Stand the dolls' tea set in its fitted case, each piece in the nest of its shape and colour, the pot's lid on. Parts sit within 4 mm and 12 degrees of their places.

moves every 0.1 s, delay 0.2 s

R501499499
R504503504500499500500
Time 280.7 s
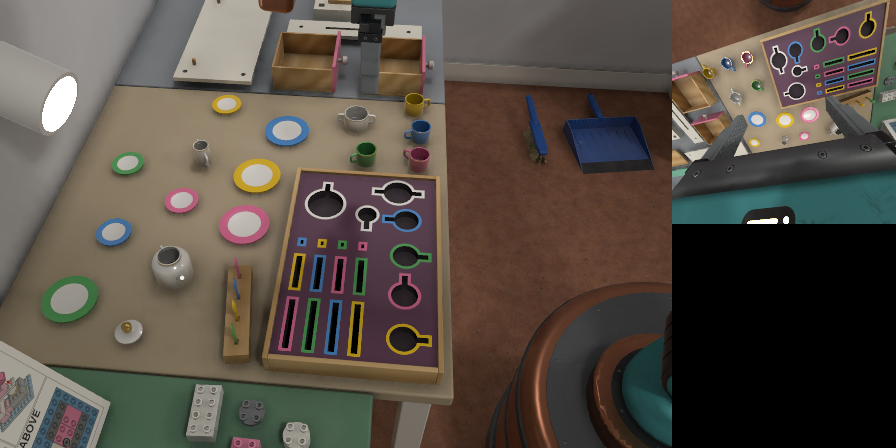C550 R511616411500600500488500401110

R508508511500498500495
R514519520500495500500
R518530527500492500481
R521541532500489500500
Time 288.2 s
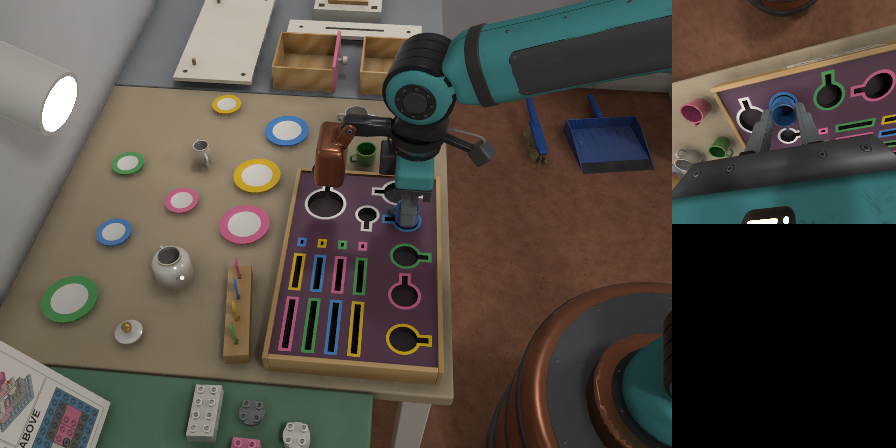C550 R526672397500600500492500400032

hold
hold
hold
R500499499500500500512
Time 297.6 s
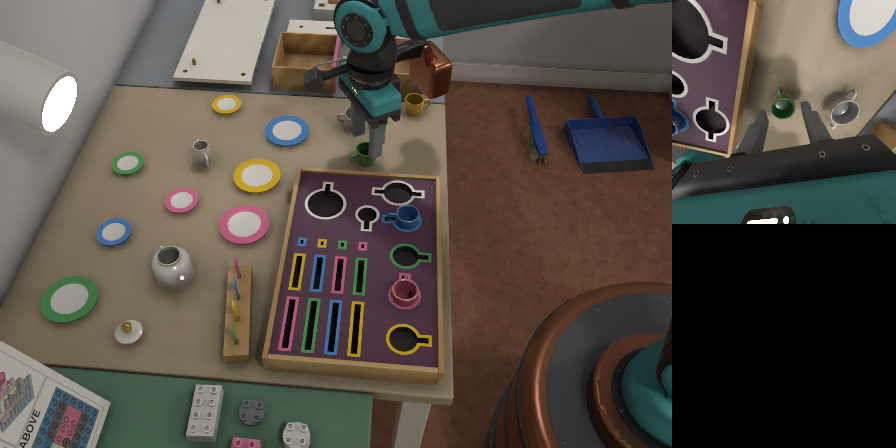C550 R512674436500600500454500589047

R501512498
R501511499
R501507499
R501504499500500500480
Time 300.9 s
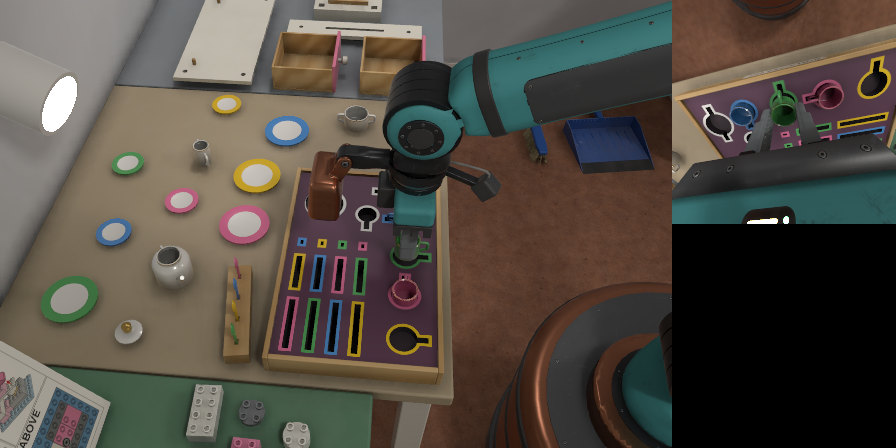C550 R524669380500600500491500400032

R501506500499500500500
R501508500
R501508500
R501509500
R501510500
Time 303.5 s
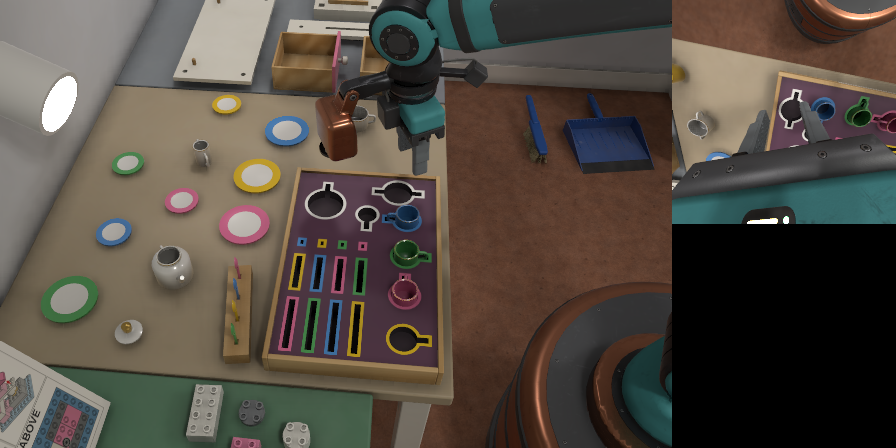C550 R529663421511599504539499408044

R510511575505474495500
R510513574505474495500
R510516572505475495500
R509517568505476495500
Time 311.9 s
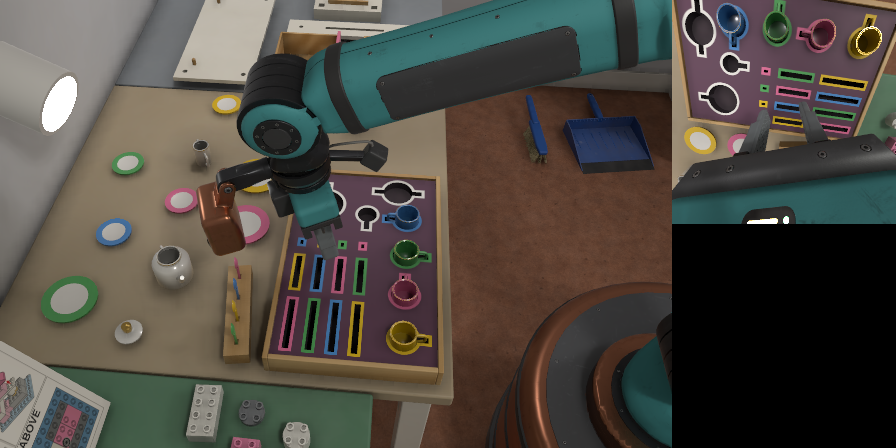C550 R493662380516599503521499402041

R454504553500521505500
R455505553501522505500
R455507553501522505500
R455507553502522505500
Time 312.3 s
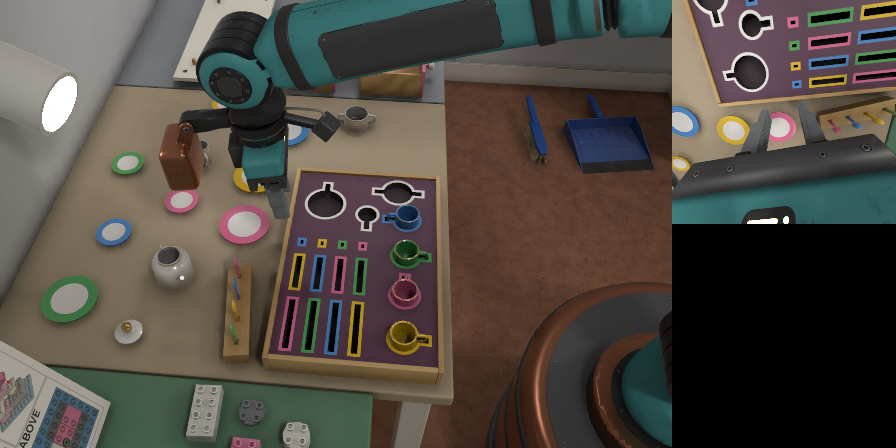C550 R480662395512599499501499400038

R454509553502522505500
R454509552502522505500
R455511551502522505500
R457512549502521505500
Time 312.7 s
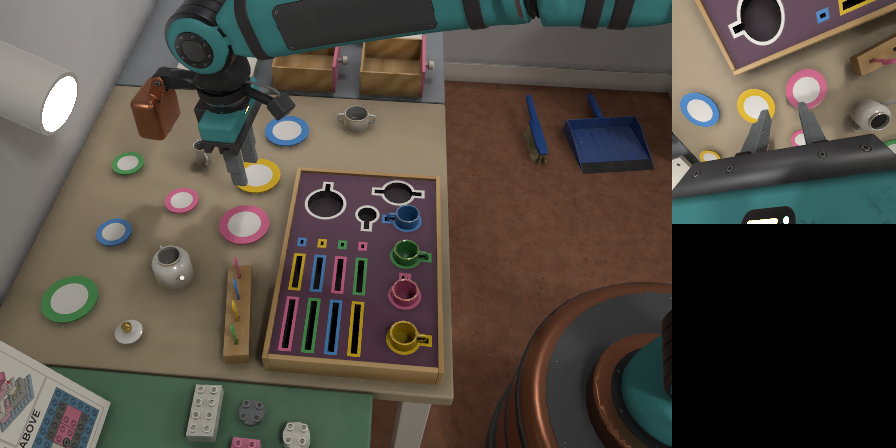C550 R465665412507600498476500403038

R462513544502518504500
R469513535502513503500
R479511524502508502500
R489506513
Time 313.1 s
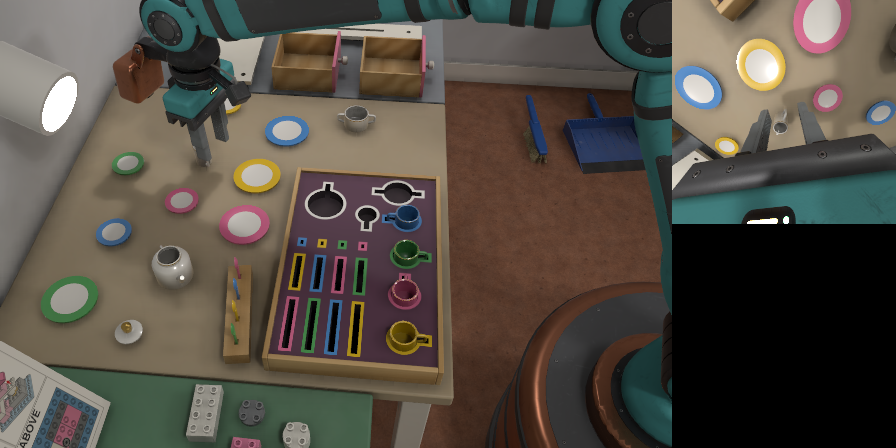C550 R449669430501600499452499412038

hold
hold
hold
R500499499
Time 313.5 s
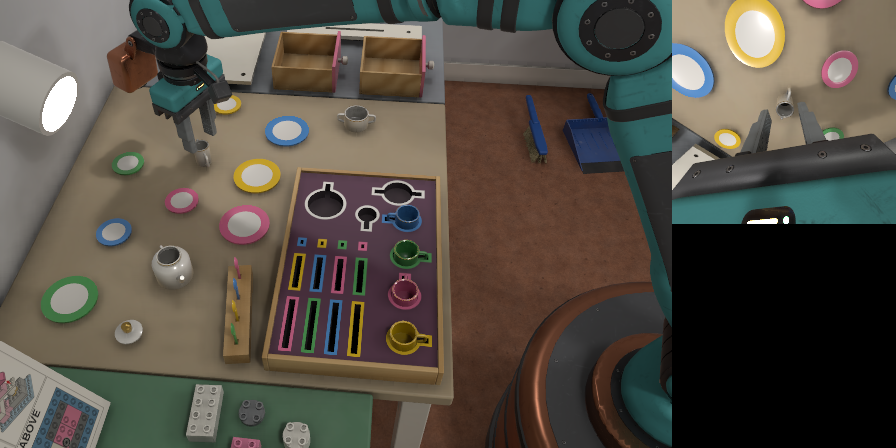C550 R445672435500600500448500415038

hold
hold
R500498498
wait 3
R500506499500499500500
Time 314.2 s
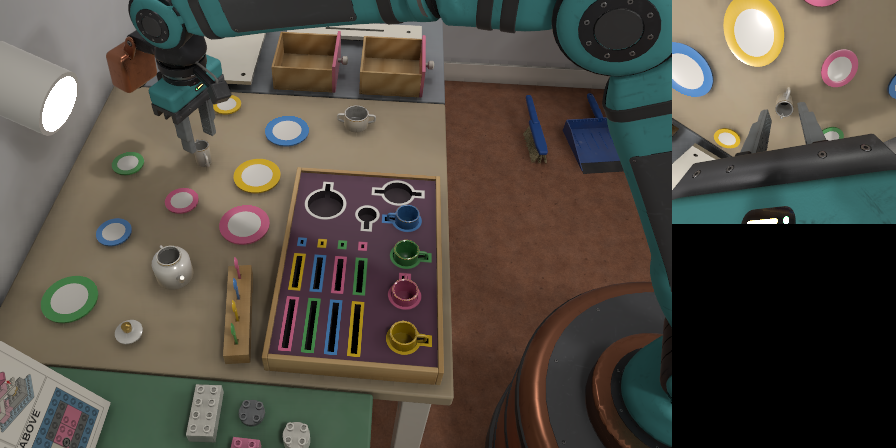C550 R445672435500600500448500415038

R500513499500498500500
R501517499
R501516499500498500500
R501511499
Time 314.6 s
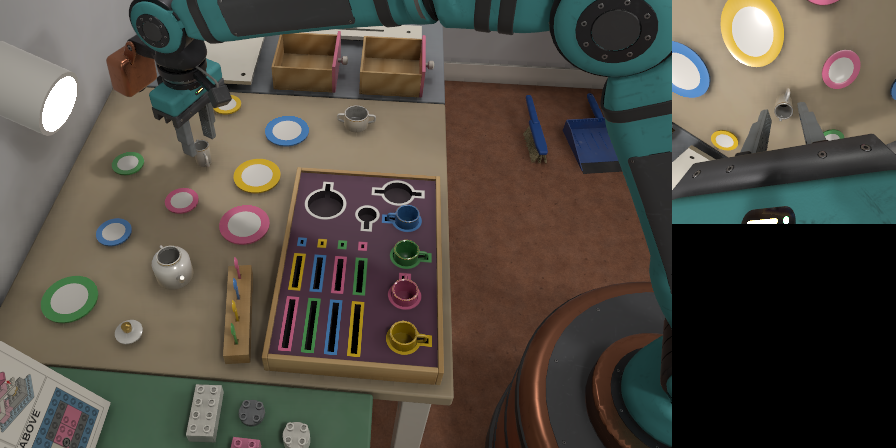C550 R445675435500600500449500414038

hold
hold
hold
R501499499500500500481
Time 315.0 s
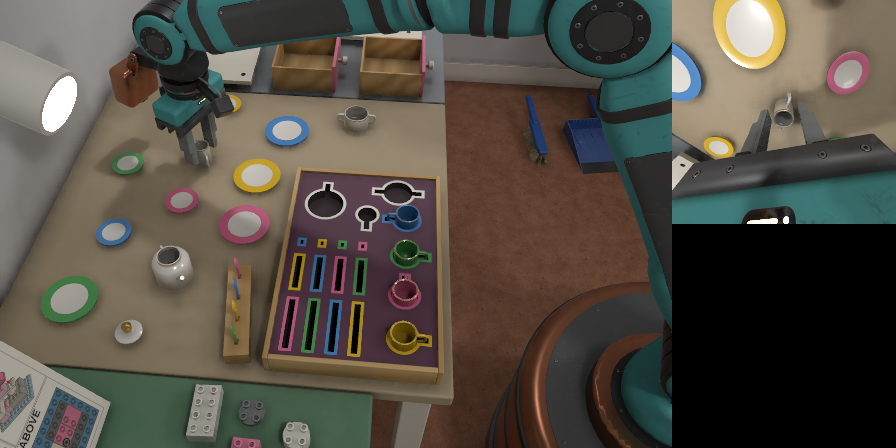C550 R445678435500600500450500413038

hold
hold
hold
R504494498500501500500
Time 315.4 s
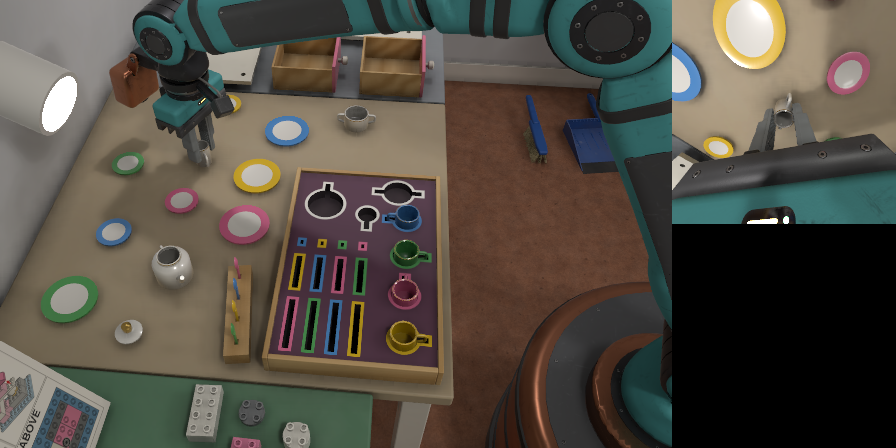C550 R445678435500600500450500413024

R510486494500502500492
R522478488500505500500
R538475479500509500500
R551476472500513500500
R559478468500516500500
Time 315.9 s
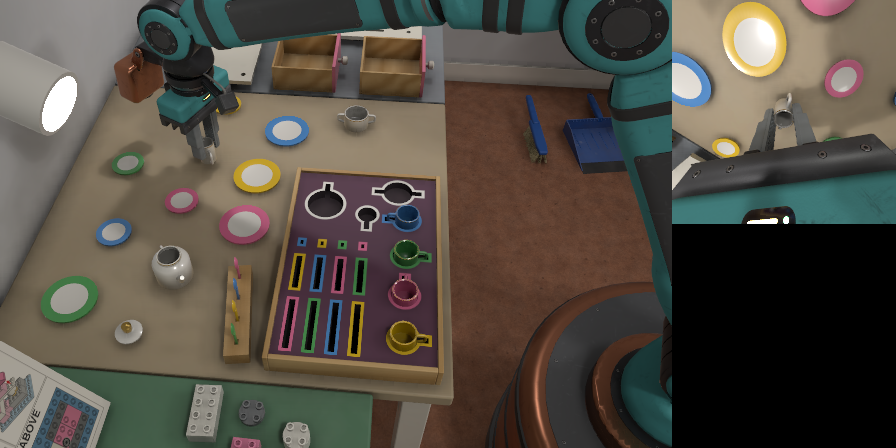C550 R449675433500600500447500415024

R562481466500517500500
R564484466500517500500
R565485465500517499500
R565487465500517499500
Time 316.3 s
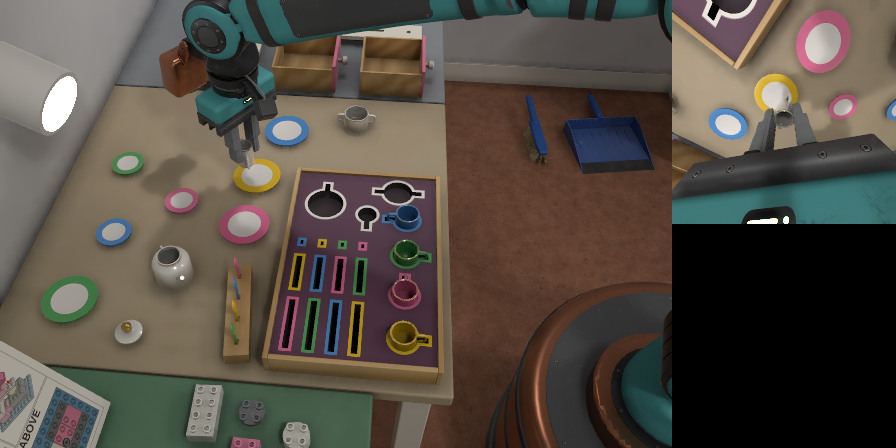C550 R467668423499600500433499426024

R565489465500517499500
R565491465500517499500
R564495465500517500500
R563499466500516500500
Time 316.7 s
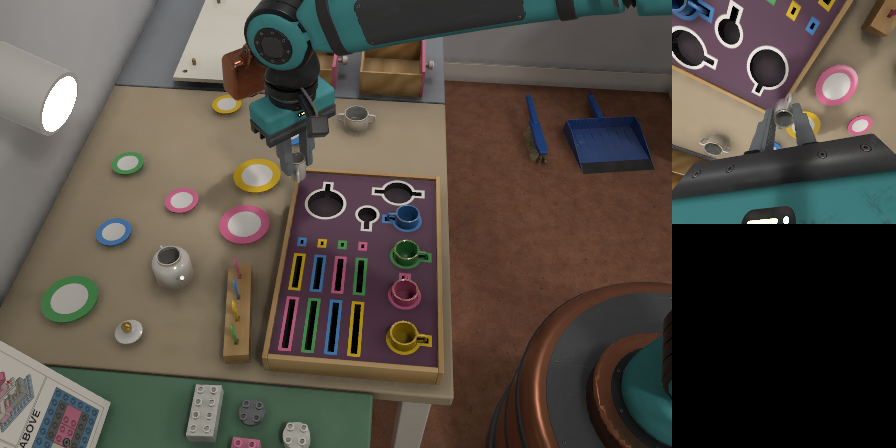C550 R488664412500600500420500440024

R554506471500514500500
R540514478500510499500
R525516487
R513512493
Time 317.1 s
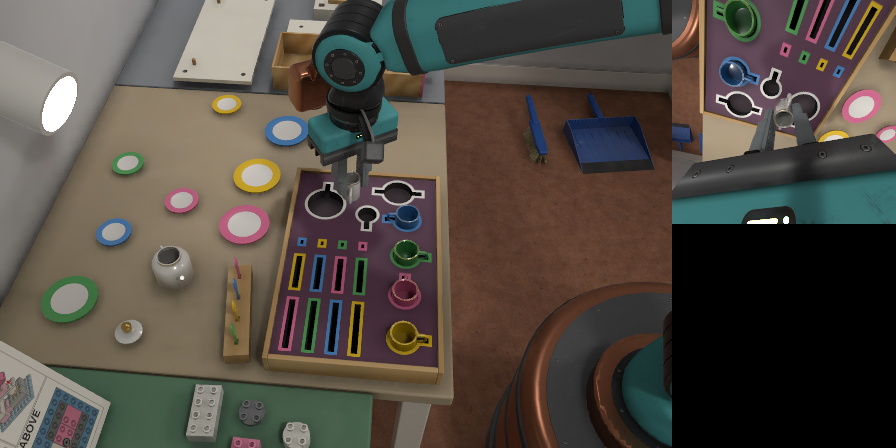C550 R507665402499600500411499455024

R506505497500501500500
hold
hold
hold
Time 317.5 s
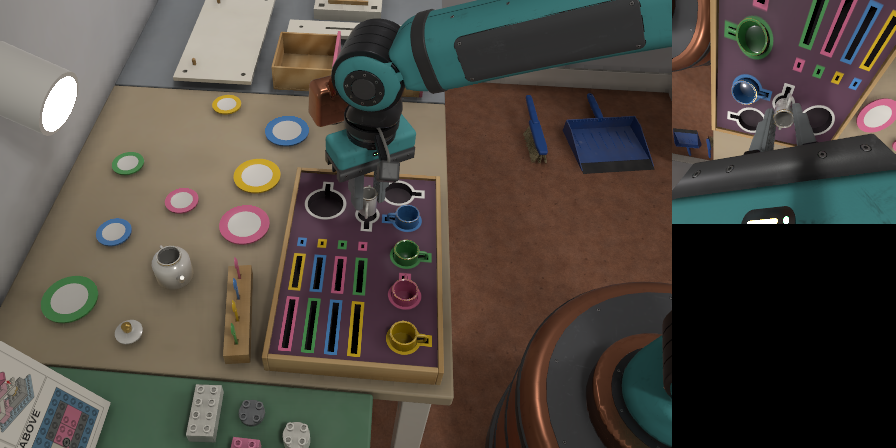C550 R511669400500600500409500458024

hold
hold
hold
R501498501
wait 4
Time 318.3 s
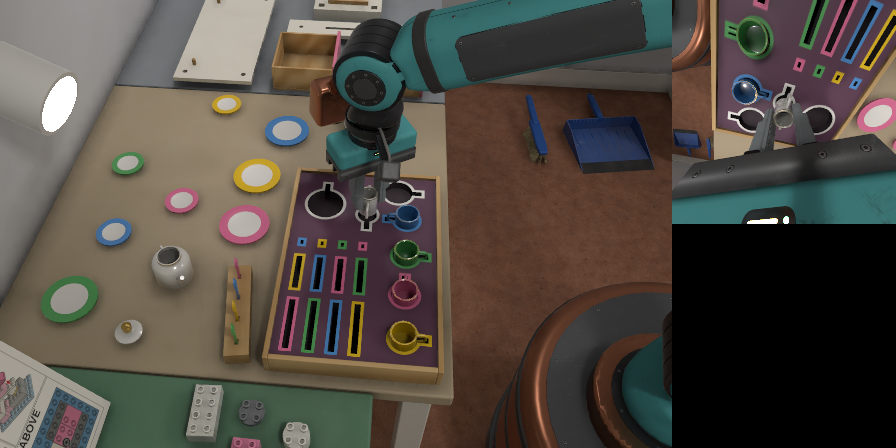C550 R512669400500600500409500458024

R500502499
R500505499
R500508499
R501508500
R501511500
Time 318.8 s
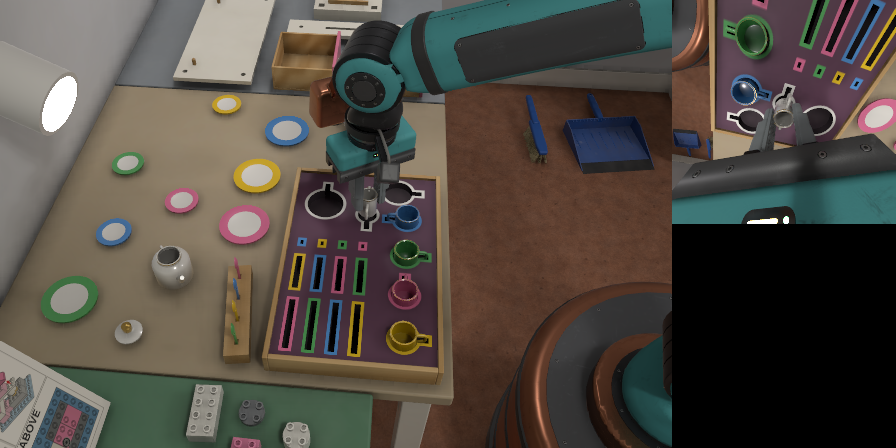C550 R511670400500600500409500458024

R501513500
R501511499
hold
hold
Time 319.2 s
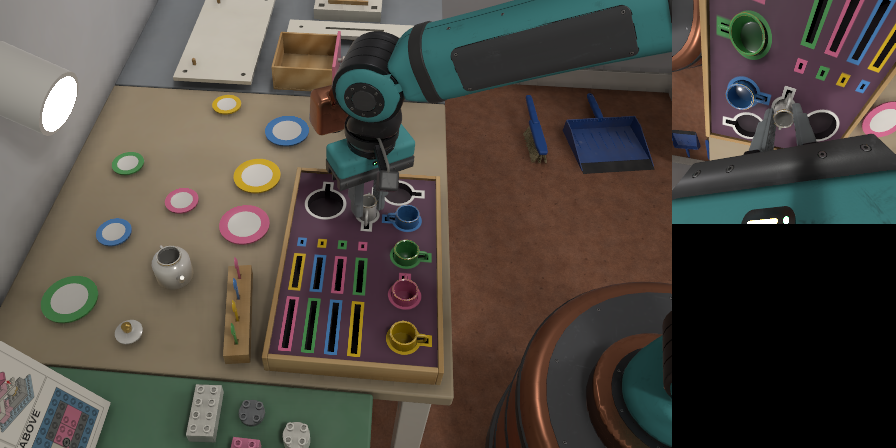C550 R511674400500600500409500458024

hold
hold
R501499500500500500512
hold
hold
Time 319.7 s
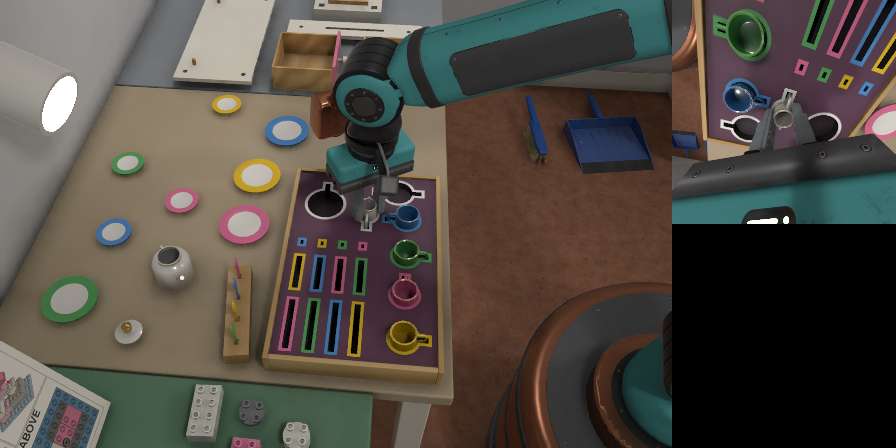C550 R511675400500600500409500458024

hold
R500492500
R500480501
R500471511500495500500
R500469530500488500500
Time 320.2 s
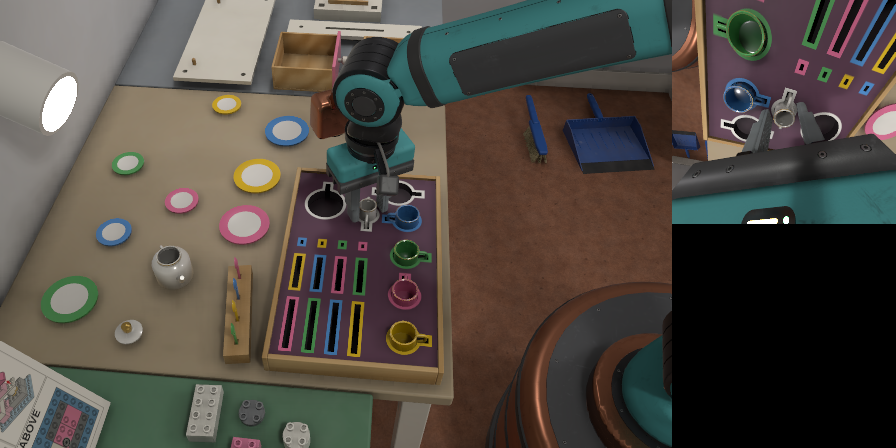C550 R511674400500600500409500458036

R499474549500480500507
R498483562500475500500
R497491568500473500514
R497498571500472500500
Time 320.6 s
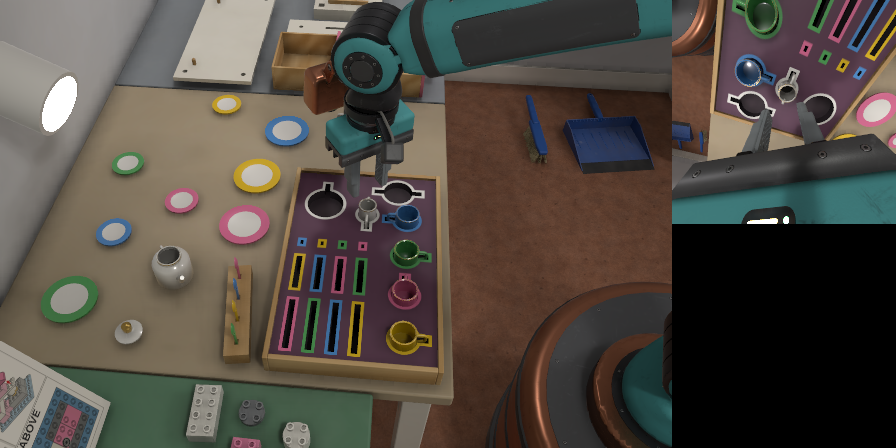C550 R511665410500600500416500445043

R498503572500472500500
R498507572501472500500
R498512570501472500500
R498517567501472500500
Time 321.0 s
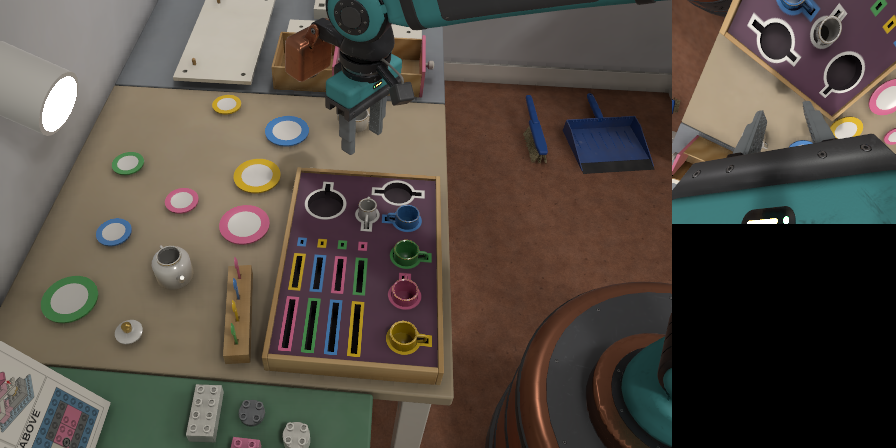C550 R510664430500600499434499425052

R499521557501476500503
R500524543501482500500
R500520526501489501500
hold
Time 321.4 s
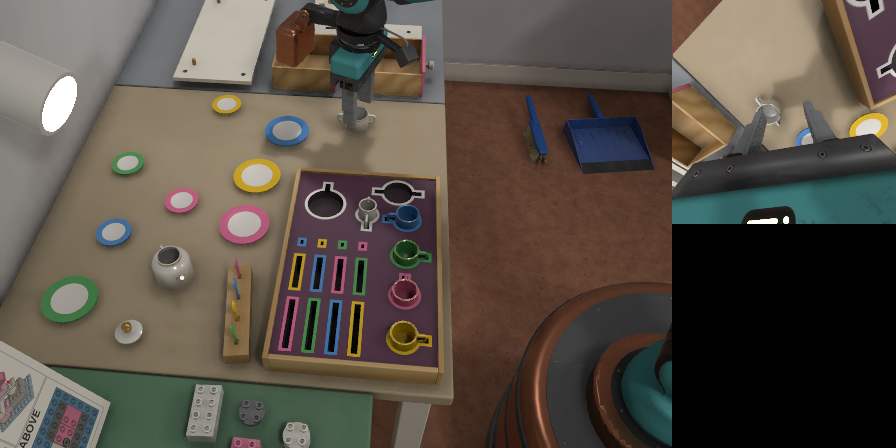C550 R508670453500600499463500407055

R501505504
R501501501
hold
hold
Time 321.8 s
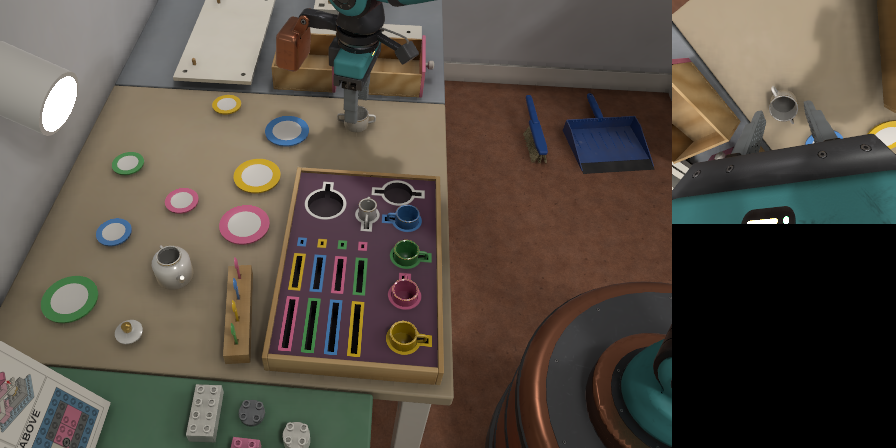C550 R508675458500600500469500405055

hold
hold
R500504499500501500500
R500509499500502499500
R500510499
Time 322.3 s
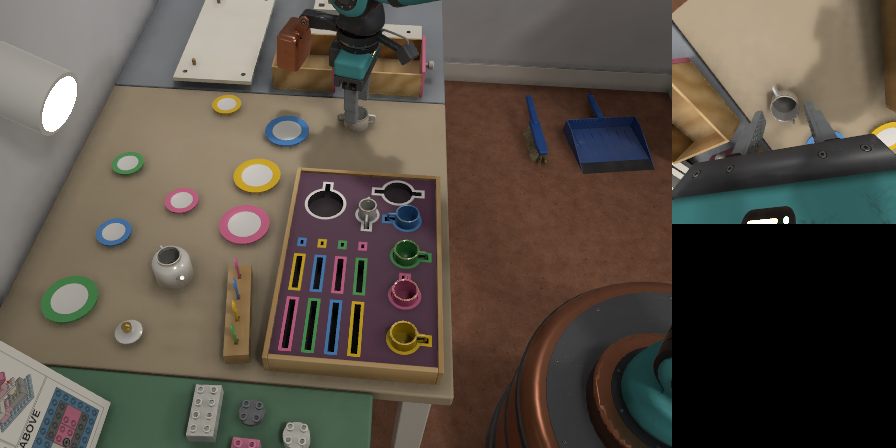C550 R508675458500600500469500405055

R500507499
hold
hold
hold
